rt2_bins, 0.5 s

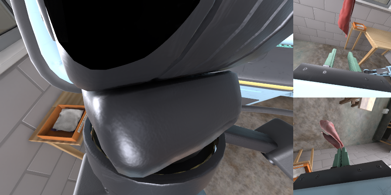R 561 -189 1286, 42 0 -91, 79 50 37, 1. L 515 156 1001, 13 -93 -35, -99 -14 -1, 37. Base. Camera 530 -178 1481, -59 -25 -77, -30 95 -8

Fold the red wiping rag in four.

0 128 128 128 128 128 128 255 128 128 128 128 128 128 170 37 136 113
